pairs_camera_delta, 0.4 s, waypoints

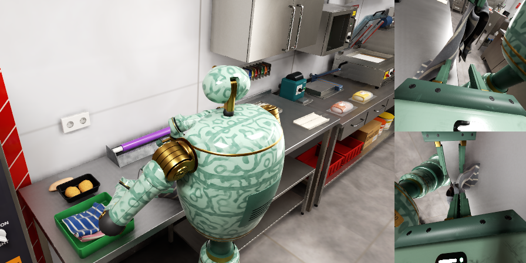R -95 148 1506, -6 86 51, -63 -43 65, 3. L -135 262 1524, 83 11 55, 50 33 -80, 42. Base. Camera 1105, 3 -88 -48

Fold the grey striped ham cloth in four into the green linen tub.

R: position x=+0 y=+3 z=+3 rotation rx=+0.1 ry=-5.3 rz=-3.5 grip=+1 | L: position x=+1 y=+3 z=+4 rotation rx=+0.0 ry=+1.2 rz=+0.7 | base forward=+0 left=+0 turn_left=+0.0
